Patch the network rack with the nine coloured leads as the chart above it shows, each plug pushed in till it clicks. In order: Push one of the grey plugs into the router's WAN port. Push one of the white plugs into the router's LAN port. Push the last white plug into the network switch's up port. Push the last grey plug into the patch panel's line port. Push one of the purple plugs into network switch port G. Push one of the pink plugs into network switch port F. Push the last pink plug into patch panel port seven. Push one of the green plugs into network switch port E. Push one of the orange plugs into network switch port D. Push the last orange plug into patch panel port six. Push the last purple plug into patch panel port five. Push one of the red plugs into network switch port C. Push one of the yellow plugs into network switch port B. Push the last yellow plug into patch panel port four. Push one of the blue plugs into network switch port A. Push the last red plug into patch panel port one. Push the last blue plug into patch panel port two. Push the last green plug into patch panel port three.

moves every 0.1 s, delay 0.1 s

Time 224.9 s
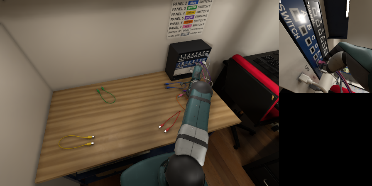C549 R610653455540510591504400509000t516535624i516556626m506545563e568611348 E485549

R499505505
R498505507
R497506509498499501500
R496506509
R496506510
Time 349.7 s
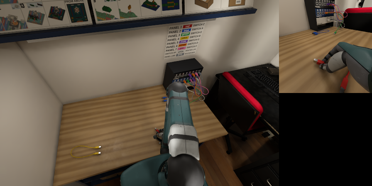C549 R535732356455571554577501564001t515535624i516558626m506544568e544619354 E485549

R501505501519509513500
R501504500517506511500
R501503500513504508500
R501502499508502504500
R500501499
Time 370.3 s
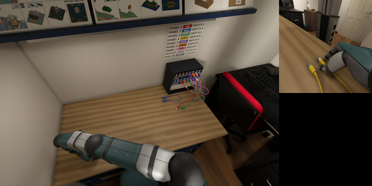C549 R426732317541586530559500419006t516531624i516561625m507543574e456641297 E485549

Rt499505500i501495500
Rt499502499i500499499
Rt499504498i500497498m500500498
Rm500500497
Rt499506499i501496500m500500497
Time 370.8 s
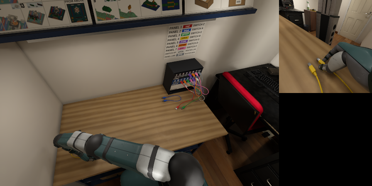C549 R426732317541586530559501419003t516532625i516558625m507543574e456641297 E485549

Rt499505499m500500497
Rm500500497
hold
hold
R500494500506505502500t500506499i501495498m500500498
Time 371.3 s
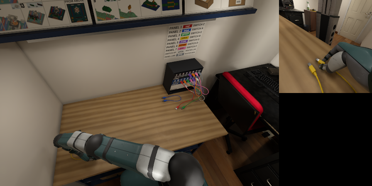C549 R426732317541586530559500419002t516534624i516558626m507544569e456641297 E485549

R500486500512510504500i501494498
R500482500518516506500t500507498m500500497
R501482499522522508500t501507498i500494498m500501498
R501485500523525509500m500501498
R500489501521527509500
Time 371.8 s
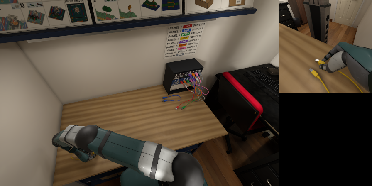C549 R426725317543580542537527411001t515535624i516557625m507544566e453618298 E485549

R500493502519528510500
R500495502518529511500
R501496502516530511500
R501497503514530511500
R500498503513530512500
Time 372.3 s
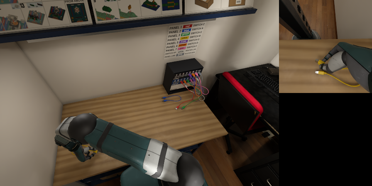C549 R426721317553573544482561423001t515535624i516557625m507545565e455599298 E485549

R500498503511531513500
R501498503510532513500
R501498503508532513500
R501499502507532514500
R501499502505532515500
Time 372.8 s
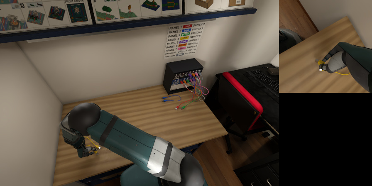C549 R426720317557578526431562463001t515535624i516557625m507545565e460587300 E485549

R502499502504531515500
R502500502502531516500
R503501502501531517500
R503501502499531517500t503506498m500500499
R503501502498530518500
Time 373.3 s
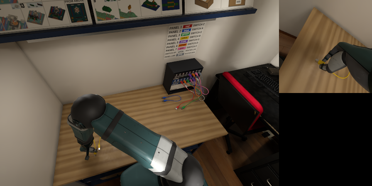C549 R427721317539592501409539517001t515535624i516557625m507545565e464580302 E485549

R504502502497530519500
R505504502496529520500
R505506502494528521500
R505508501493528521500
R505511501492526522500
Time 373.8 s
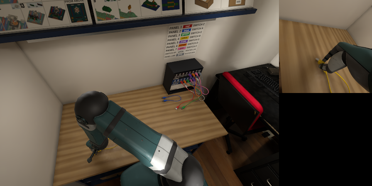C549 R427723318499598482424511564001t517534624i516557625m507545564e465582305 E485549

R504514501492522520500
R503517501493518517500
R503517501494513513500t500505499
R502514501496509510500t500506499
R502509501497507509500t500504499i501496499m500500501
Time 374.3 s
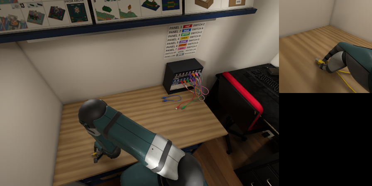C549 R428730318458588476452501588002t517534624i516557625m507545564e461597309 E485549

R502504500496508510500m500499502
R503503500495510513500m500499503
R503504500494511516500
R503504499494510518500
R503504500494509519500t500505499i500495498
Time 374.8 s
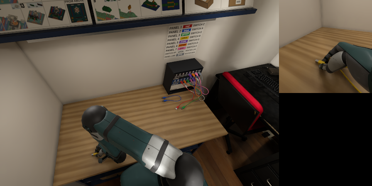C549 R428732318436573478467500595001t517534624i516558626m507544567e459609311 E485549

R504505500494508519500t500506499i500494498m500500499
R504506500495507519500t500507498i500494498
R503507499496505515500t501508498m500501498
R502508499496503511500t500507498
R502509499497502506500
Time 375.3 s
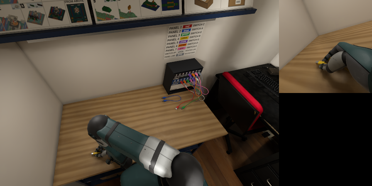C549 R428731318413546483480498598001t516534625i516557625m506544566e459626311 E485549

R501509498497501502500
hold
hold
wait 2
R500506498t500511497i501491497m501500499
R502494499497500498500t500514496i502488496
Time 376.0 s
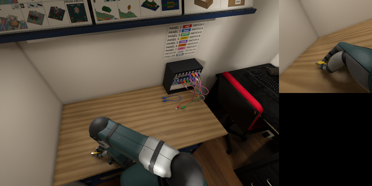C549 R428731319410541484482497598002t516534625i516556625m506545565e459628312 E485549

R505478502499500494500m501500498
R511455509502500486500t501511496i502489496
R519443514504499477500t501509497i502490496
R524442518504496471500t501511497i502488496m500500499
R527448521503494468500t502513496i502487495
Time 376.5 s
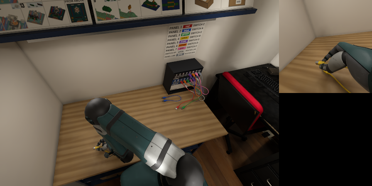C549 R435712323425564485481500598001t515535624i516557625m507545563e463601315 E485549

R533454527503494469500
R539460533504495474500
R544469539506498482500
R547479543508502488500
R549486545510505493500
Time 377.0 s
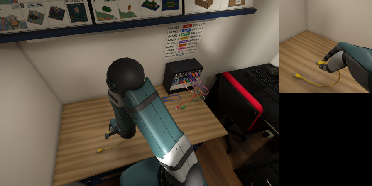C549 R456692341461591489476501597001t515535624i516556625m507545563e490558313 E485549

R551490545512508496500
R554494544514509498500
R556497541515510498500
R559499538516511497500
R561499535517512497500
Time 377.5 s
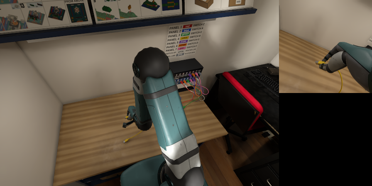C549 R484688364466593517491479597001t515535624i516556625m507545563e507557323 E485549

R563500531518513497500
R564502527519513496500
R565502524519513494500
R566502521519514492500
R566503520519514491500
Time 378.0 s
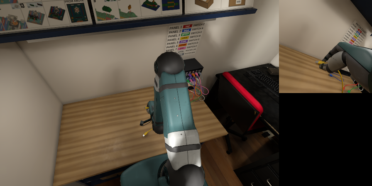C549 R517687380481583553510448585001t516535624i516556625m507545563e525570340 E485549

R565503521519514490500
R564503525520513489500
R562503528519513488500
R561504530518512488500
R560504532519512489500
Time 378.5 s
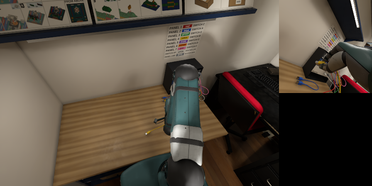C549 R551688395511560579515420558001t516535624i516556625m507545563e546590349 E485549

R558504536520511490500
R555505539520509491500
R547510545520507492500
R538515551519504493500
R524518553515501495500
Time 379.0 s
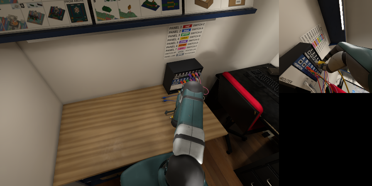C549 R580690418532524592507403523001t516535624i516556625m507545563e560614351 E485549

R512518550512499496500
R503515540508499497500
R499511528504499498500
R498505515502499499500
hold
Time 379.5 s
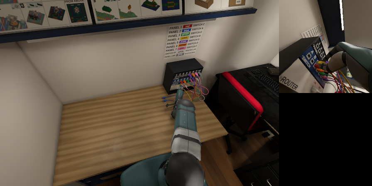C549 R584697439531506595501400506001t516535624i516556625m507545563e559643347 E485549

R499500502t501512496i502489496
R500500501t501507498i501493498
Rt501506498i501495498
R500500501499500500500m500499501
R499499503i501494498m500499502
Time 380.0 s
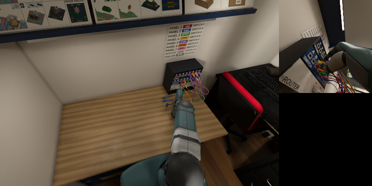C549 R584698440531506595501400506002t516534624i516557625m507545563e558645347 E485549

R498498504499500499500
R498498505
R498499505499500499500
R498499505
R498498505
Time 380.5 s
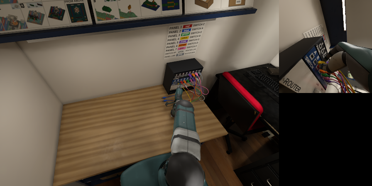C549 R583697443531507595500400507001t516534624i516557625m507544565e557645347 E485549

R499499504
R500499503
R501499503
R502498504t500507498i501492497
R502498503t501509498i501491497m500501499
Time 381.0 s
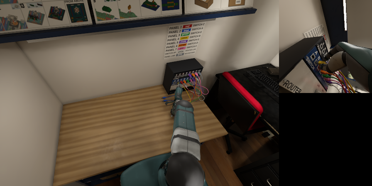C549 R583696444531507595500400508001t515534624i516557625m507544565e557645347 E485549

R501498503t502510497i502490496
R501498502t503512497i502489496
R500499502t503510497i502490497m500500499
R499501502t503512497i502489497
R497502502t504513496i502488496
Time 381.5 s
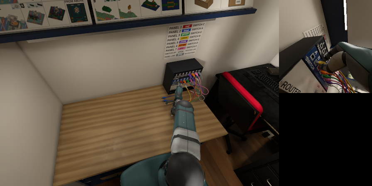C549 R583696445531507595500400508001t514534624i516556625m507545563e557645347 E485549

R497502502i502487495
R496503503499499500500t504513496
R496503503
hold
R498502503
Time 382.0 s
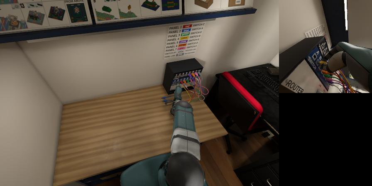C549 R582697446530508595500400508001t515535624i517556625m507545563e556646347 E485549

hold
R498501503
hold
hold
R498501503
R497501502499499500500
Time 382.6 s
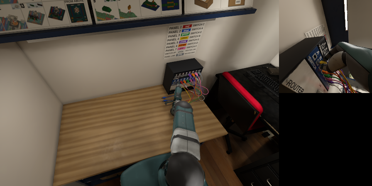C549 R582697446530508595500400508001t515535624i517556625m507545563e556647347 E485549

R496501502
R497502503499499500500
R497502505
R498501506
R499501505499500500500
